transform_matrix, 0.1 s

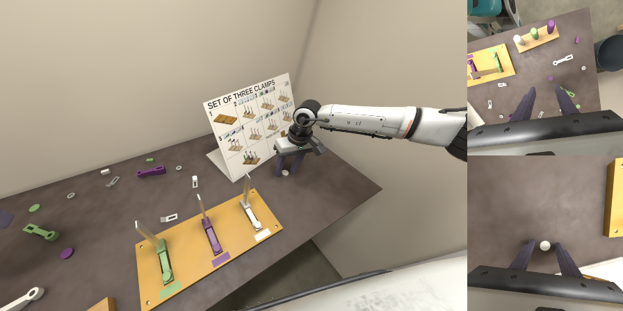R 486 -303 844, 0 0 -100, -1 100 0, 55. L 340 370 1069, 0 0 -100, -15 99 0, 50. Base. Camera 149 -18 1340, 68 -15 -72, -22 -97 0
right matrix: -1.000 -0.006 0.003 0.486 -0.006 1.000 -0.002 -0.303 -0.003 -0.002 -1.000 0.844; gripper: 0.055
left matrix: -0.989 -0.150 -0.004 0.340 -0.150 0.989 0.003 0.370 0.003 0.004 -1.000 1.069; gripper: 0.050
base: 0.000 0.000 0.000

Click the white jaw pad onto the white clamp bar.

right matrix: -1.000 -0.006 0.004 0.486 -0.006 1.000 -0.001 -0.303 -0.004 -0.001 -1.000 0.844; gripper: 0.015
